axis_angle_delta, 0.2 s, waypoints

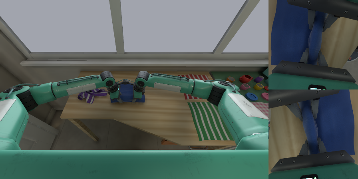R 543 4 759, 1 25 -97, 100 1 1, 31. L 541 93 759, 0 -27 -96, -100 -2 1, 31. Base. Head 0 52. Camera 131 0 1395, 61 0 -79, 0 -100 0

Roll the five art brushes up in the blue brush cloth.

right position: 0.0 0.0 0.0; rotation: -0.98 0.15 -0.09 0.2; gripper: 2.8
left position: 0.0 0.0 0.0; rotation: -0.40 0.92 -0.02 0.1; gripper: 2.8
base: 0.0 0.0 0.0
